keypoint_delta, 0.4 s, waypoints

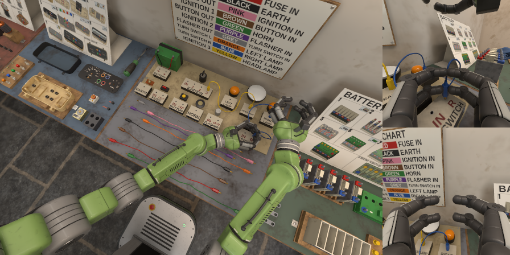R 330 545 285, 29 4 96, 96 0 -29, 22, tips 18 -19 131, 18 19 131, -18 19 130, -18 -19 130. L 263 708 227, 98 4 19, 19 0 -98, 0, tips 19 7 131, 18 -5 131, -18 -12 130, -18 11 130. Base. Camera 790, -1 94 34, 100 1 0

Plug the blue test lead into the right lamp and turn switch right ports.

R500500500504499498496499501t500500500i500501500m500501500r500500500 L497515499501501496499502504t500483487i500526478m500525482r500477483 B500500500
